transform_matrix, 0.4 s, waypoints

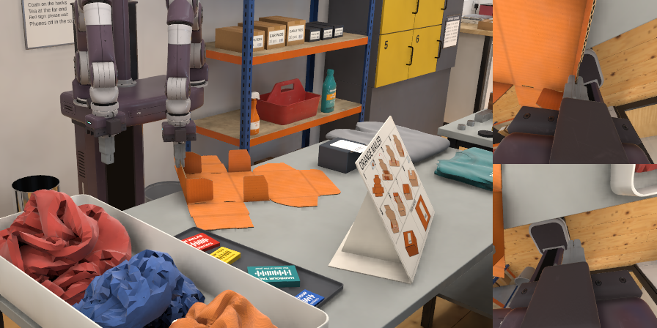R 330 -338 151, 0 0 -100, 0 -100 0, 0. L 322 -81 74, 2 1 -100, -56 -83 -2, 3. Base. Camera 1691 -1250 731, -64 68 -34, 72 69 3
right matrix: 1.000 -0.003 -0.002 0.330 -0.003 -1.000 0.003 -0.338 -0.002 -0.003 -1.000 0.151; gripper: 0.000
left matrix: 0.829 -0.559 0.017 0.322 -0.559 -0.829 0.010 -0.081 0.008 -0.018 -1.000 0.074; gripper: 0.003
base: 0.000 0.000 0.000

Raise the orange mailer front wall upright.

right matrix: 1.000 -0.003 -0.001 0.331 -0.003 -1.000 0.003 -0.338 -0.001 -0.003 -1.000 0.151; gripper: 0.005
left matrix: 0.462 -0.887 0.010 0.304 -0.887 -0.462 0.013 -0.013 -0.006 -0.015 -1.000 0.073; gripper: 0.000
